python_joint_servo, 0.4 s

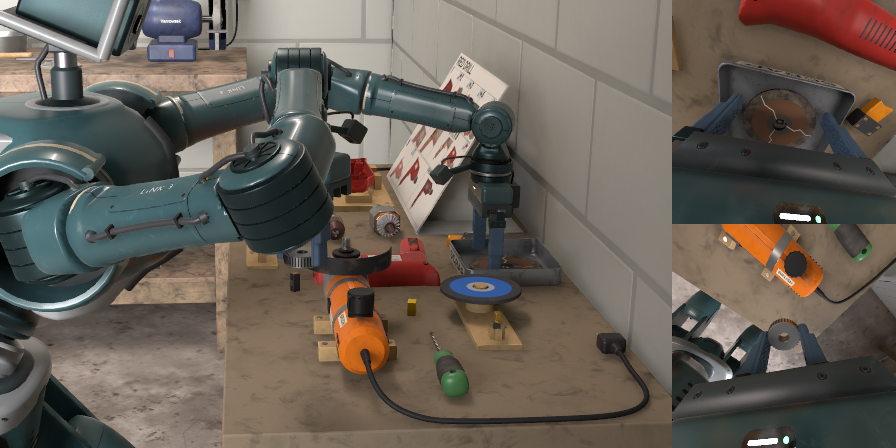R joints 108 36 -78 122 -66 101 -145, 317 -101 967, 1 0 -100, 82 -57 1, 40. L joints 105 33 -121 54 114 -80 19, 603 323 831, -1 0 -100, -6 100 0, 110. Torso joints 252. Base. Camera 337 -1363 1367, 2 96 -28, 100 -1 1
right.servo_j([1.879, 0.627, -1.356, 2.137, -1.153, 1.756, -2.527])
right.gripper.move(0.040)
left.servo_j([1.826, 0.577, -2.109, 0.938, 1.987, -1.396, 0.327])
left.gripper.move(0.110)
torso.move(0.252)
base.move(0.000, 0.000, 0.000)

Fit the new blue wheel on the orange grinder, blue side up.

right.servo_j([1.879, 0.627, -1.356, 2.138, -1.154, 1.756, -2.527])
right.gripper.move(0.000)
left.servo_j([1.925, 0.568, -2.107, 0.970, 2.014, -1.480, 0.224])
